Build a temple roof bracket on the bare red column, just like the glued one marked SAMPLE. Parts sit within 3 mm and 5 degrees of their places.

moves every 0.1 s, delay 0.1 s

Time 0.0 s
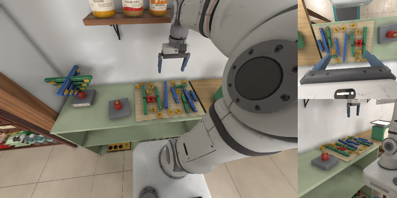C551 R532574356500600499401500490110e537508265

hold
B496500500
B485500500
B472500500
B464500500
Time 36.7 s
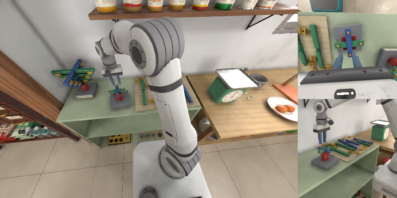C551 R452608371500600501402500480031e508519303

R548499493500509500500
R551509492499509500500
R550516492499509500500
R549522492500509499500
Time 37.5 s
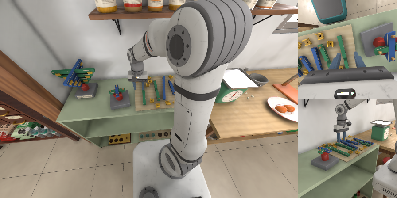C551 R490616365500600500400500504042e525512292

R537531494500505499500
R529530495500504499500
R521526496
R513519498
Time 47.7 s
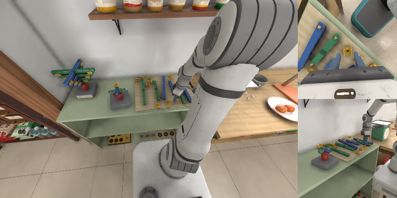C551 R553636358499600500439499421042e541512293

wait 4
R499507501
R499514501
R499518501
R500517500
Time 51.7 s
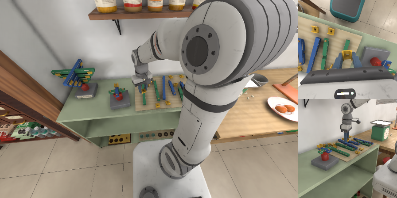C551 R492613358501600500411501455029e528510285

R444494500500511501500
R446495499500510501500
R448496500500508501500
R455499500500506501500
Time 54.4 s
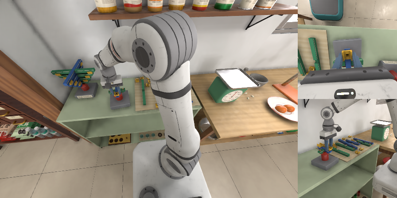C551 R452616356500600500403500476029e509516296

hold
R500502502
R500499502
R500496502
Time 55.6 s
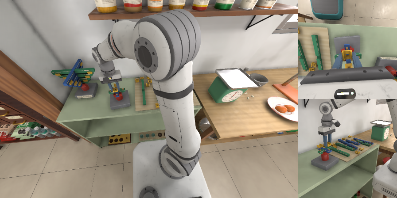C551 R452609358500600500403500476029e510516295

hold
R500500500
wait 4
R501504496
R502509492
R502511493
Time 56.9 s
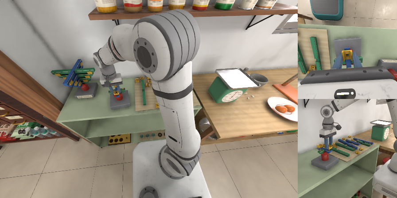C551 R452614356500600500403500476029e510516295

R500505500
R500505500
R500505500
hold
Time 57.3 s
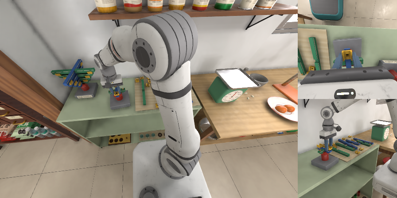C551 R452616356500600500403500476029e509516296

R500504501
hold
hold
R499500502
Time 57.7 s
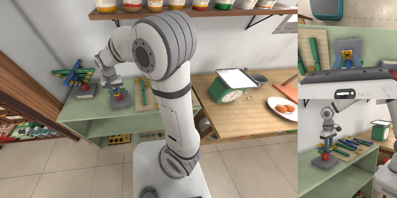C551 R452616356500600500403500476029e509516296

R499496502
R500493502
R500491501
R500489502
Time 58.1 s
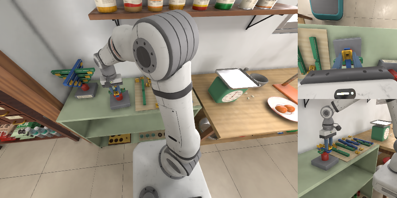C551 R452614356500600500403500476029e510516295

R499488504
R499489505
R498492505
R499495504
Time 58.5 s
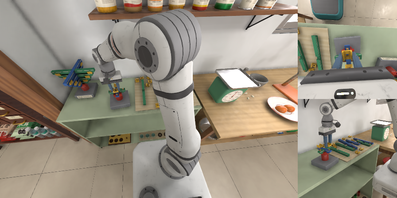C551 R452610358500600500403500476029e510516295

hold
hold
hold
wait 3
R500505495
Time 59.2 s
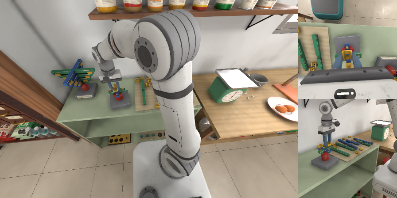C551 R452609358500600500403500476029e510516295

R501509490
R502511491
R501509496
R500508500
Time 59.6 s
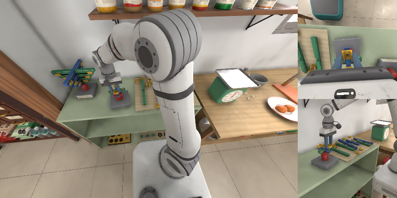C551 R452613356500600501403500476029e510516294

R500507500
R500505500
R500505500
R500505500
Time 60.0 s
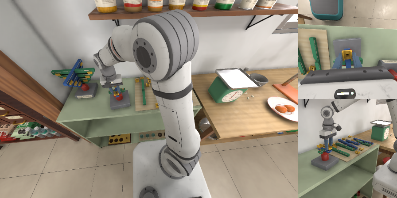C551 R452615356500600500403500476029e509516295

R500506501
hold
hold
hold
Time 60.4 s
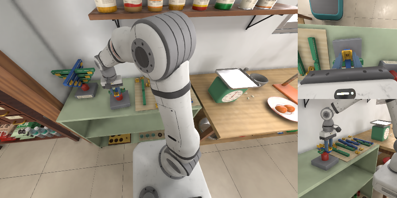C551 R452617356500600500403500476029e509517296

R500500500500500500510
hold
hold
hold
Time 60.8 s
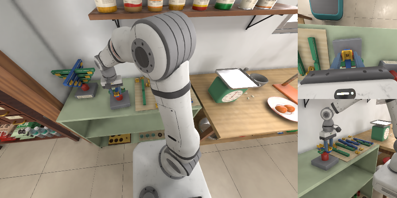C551 R452617356500600500403500476039e509517296

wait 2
R500491500
R502481499
R508472496500502500500
R516468493500506500515
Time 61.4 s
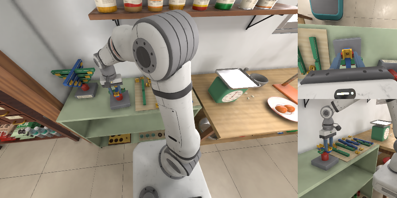C551 R452614356500600500403500476039e510516295

R530470489500510500500
R542475485500514500500
R550483485500516500500
R553489487500517500500
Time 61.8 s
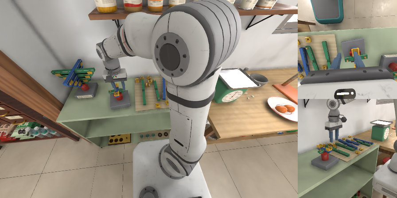C551 R463602351500600501401500489039e520511285

R555495491500518500500
R557498495499519499500
R557501500499520499500
R556504505500520499500
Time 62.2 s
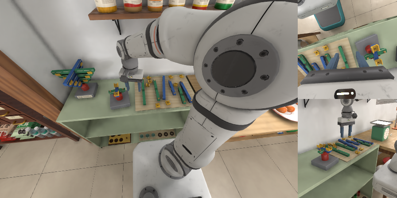C551 R486599347500600501401499515054e532509273

R556506510500519499500
R555507515500519499500
R553509521500518499500
R551510524500518500500
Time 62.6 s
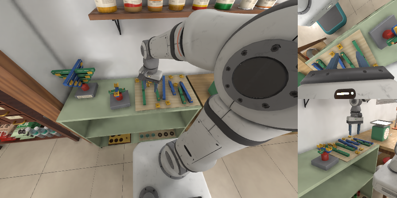C551 R509601350500600500409500542054e536508269

R549511528500517500500
R548511531500517499500
R546512535500516499500
R543513537500515499500
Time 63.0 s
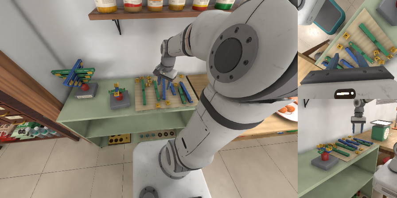C551 R529605361499600500422500563054e536509276

R541514539500514499500
R539514541501514499500
R537514543501513499500
R535515544501512499500
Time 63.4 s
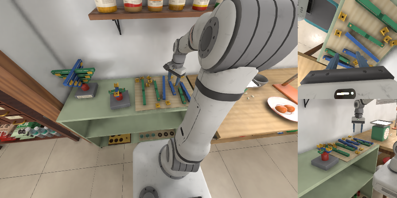C551 R546610376499600500437500578054e539512293

R534516545500511499500
R533516546500511500500
R531516547501510500500
R529517548501510500500
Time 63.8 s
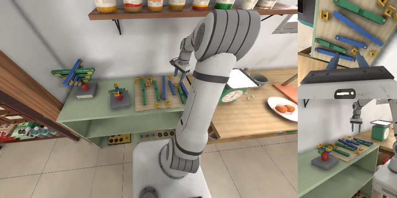C551 R560616394500600499451501587054e544519311

R527518548501509499500
R526519548500508499500
R524520547501506500500
R523522544501505500500
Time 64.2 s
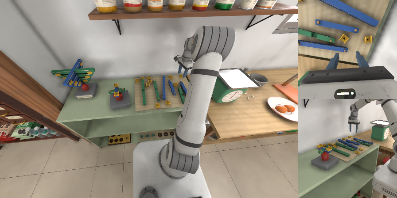C551 R571623413500600499463501593054e551531329

R519522537
R513520529
R508517518
R505513510
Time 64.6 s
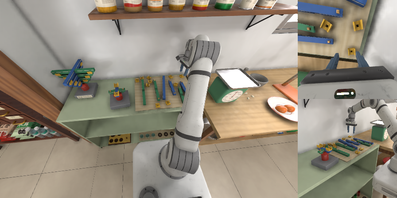C551 R579631428500600500467500594054e556546343

R502507504
R500503501
hold
hold
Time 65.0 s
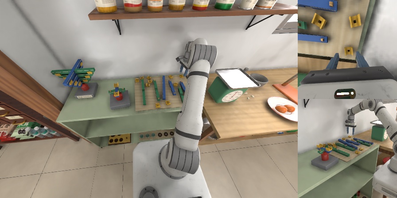C551 R581635431500600500467500594054e557549345

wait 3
R501506500
R501513500
R501518500
R500517500
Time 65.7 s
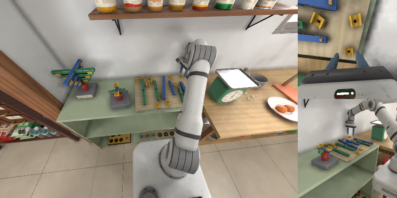C551 R581637431500600500467500594054e557550346

R500514499
R500510500
hold
hold
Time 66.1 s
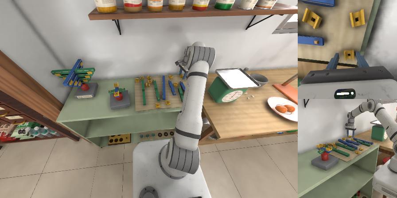C551 R581643431500600500467500594054e558552347

R500499499500500500460
R500499499500500500460
R500500500500500500460
R500500500500500500460
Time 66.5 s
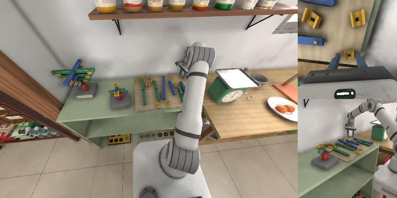C551 R581644431500600500467500594044e558552347

R500500500500500500465
hold
hold
hold
R500491500
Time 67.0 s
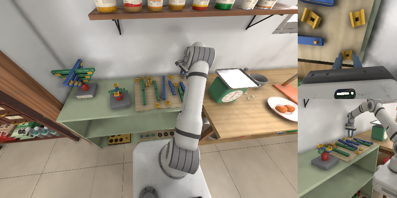C551 R581644431500600500467500594029e558552347

R499482499
R493473496
R485469492
R474467486
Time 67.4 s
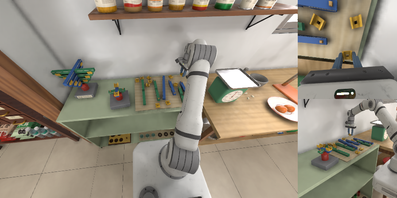C551 R579636430500600500467500594029e557549345

R464469480499501500500
R457473477
R455477476500501501500
R454480475500502501500
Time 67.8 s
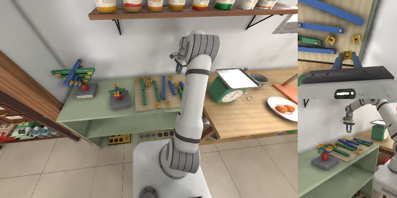C551 R564624422501600500468500595029e549538337

R454482474
R453484475499501500500
R453485475499501500500
R452486474
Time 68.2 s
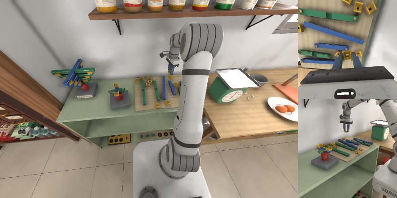C551 R545617412501600500470500595029e540527326

R452487474500501501500
R452488474500502501500
R452489474
R451490474
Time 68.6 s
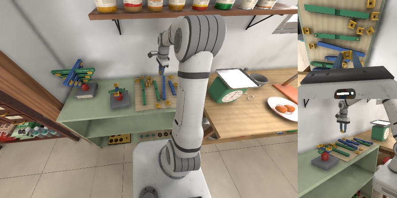C551 R524612401500600500472500596029e533521316

R451491474500501500500
R452491474
R452492473499501501500
R452493473499501501500
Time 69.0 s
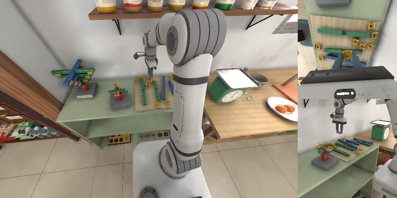C551 R504608391501600501473500596029e527517307

R451494474
R450495474500501501500
R451497473500502501500
R453499474
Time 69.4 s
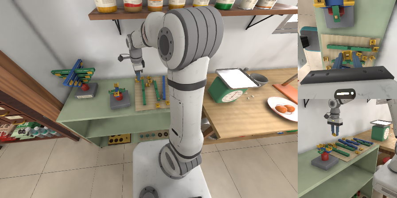C551 R484606380500600500474500597029e521516301

R455501476
R461504480
R469506483
R480508489
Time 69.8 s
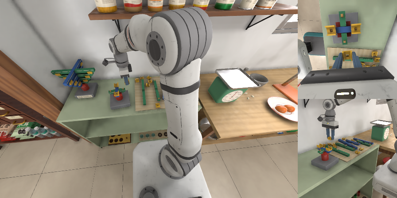C551 R466607371500600500475500597029e516516298

R489508494
R496506498
R499502499
hold
